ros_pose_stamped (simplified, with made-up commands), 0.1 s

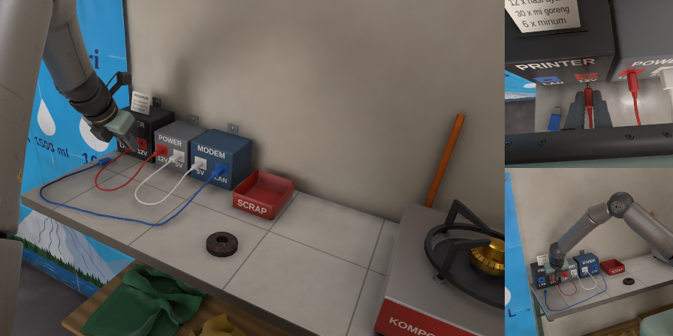R 623 376 61, 56 0 -83, 0 -100 0, 11. Camera 22 -224 464, 80 36 -48, 45 -89 8
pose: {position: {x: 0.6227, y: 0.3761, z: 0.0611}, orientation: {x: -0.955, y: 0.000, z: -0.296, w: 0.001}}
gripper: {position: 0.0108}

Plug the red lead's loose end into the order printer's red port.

pose: {position: {x: 0.6254, y: 0.3766, z: 0.0611}, orientation: {x: -0.954, y: -0.001, z: -0.299, w: -0.001}}
gripper: {position: 0.0000}
